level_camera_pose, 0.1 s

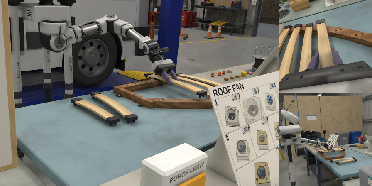R 189 406 1450, 52 61 -59, -75 -1 -66, 38. Base. Camera 479, 2 31 95, 100 -6 0
R547602613552561441425499434038 B500500500

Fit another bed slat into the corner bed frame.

R547602612552561441425499434028
